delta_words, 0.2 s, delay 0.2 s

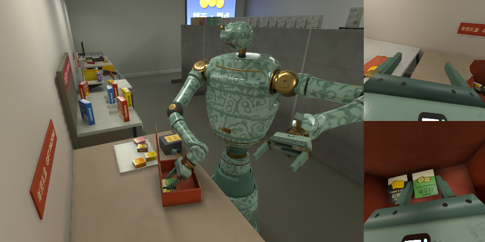R -70 709 847, -67 73 -12, -17 1 99, 59. L 270 387 551, -74 22 -64, -60 21 77, 110. Base. Camera 742, -1 42 91, 100 1 0

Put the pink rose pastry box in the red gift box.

R right 14 up 51 away 30 ccw 1 L right 0 B500500500
